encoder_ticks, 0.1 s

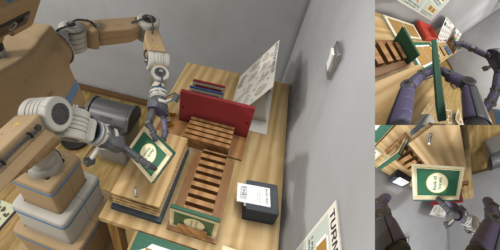R joints 109 23 -85 115 -61 -2 35, 396 2 289, 29 55 -78, -88 47 0, 126, tips 0 -96 130, 0 96 132. L joints 84 57 -96 119 -10 3 -137, 432 83 260, 35 -88 -32, -45 -46 77, 6, tips 0 10 144, 0 -13 146. Torso joints 507. Base. Camera 680 -473 914, -19 69 -69, 94 32 6
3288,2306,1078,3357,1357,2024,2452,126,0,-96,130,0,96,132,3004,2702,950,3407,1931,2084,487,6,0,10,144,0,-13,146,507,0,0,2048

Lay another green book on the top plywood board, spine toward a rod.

3287,2296,1073,3351,1356,2017,2455,126,0,-97,130,0,95,133,3004,2702,950,3407,1931,2085,488,0,0,-16,129,0,27,119,507,0,0,2048
